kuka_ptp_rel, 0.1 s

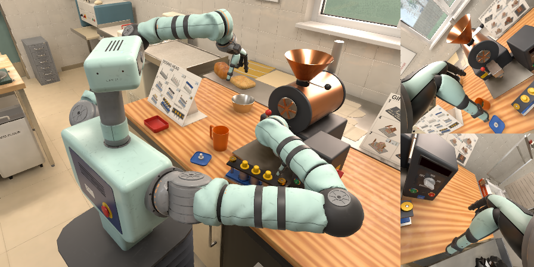R joints 73 85 -60 131 111 -127 153, 411 -323 267, 0 0 -100, 67 -74 0, 60, tips 13 -11 103, 13 87 104, 5 36 62. L joints 133 37 -85 77 130 -103 101, 473 -29 504, 0 0 -100, -100 0 0, 61, tips 13 11 103, 13 -89 104, 5 -36 63. Torso joints 346. Base. Camera -247 -559 870, 58 58 -57, 70 -71 -1

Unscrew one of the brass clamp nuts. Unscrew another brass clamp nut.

R: PTP_REL {A1 -0.09, A2 -0.68, A3 -0.26, A4 -0.38, A5 -0.41, A6 -0.09, A7 0.24}
R: SET_index({index_x 0.1, index_y -1.8, index_z 0.6})
L: PTP_REL {A1 -0.63, A2 0.35, A3 0.41, A4 0.77, A5 -0.69, A6 0.69, A7 -0.77}
L: GRIP(60.7)
